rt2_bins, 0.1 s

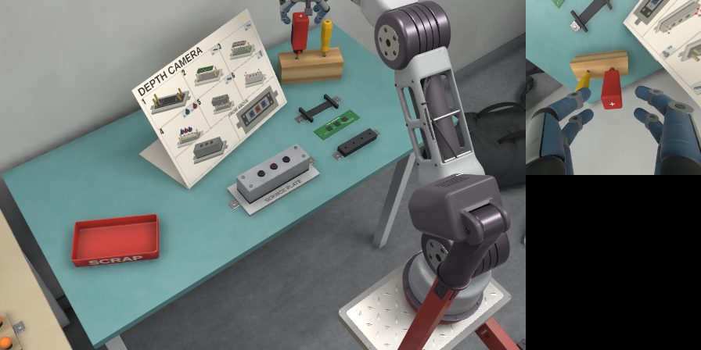R 1044 -171 262, 30 -18 -94, 54 84 1, 63, tips 19 -39 147, 18 39 146, -18 39 147, -18 -39 146. Camera 92 653 1150, 50 -36 -79, -59 -81 0

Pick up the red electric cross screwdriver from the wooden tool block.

0 128 128 128 128 128 128 129 128 128 128 128 128 128 128 128 128 128 128 128
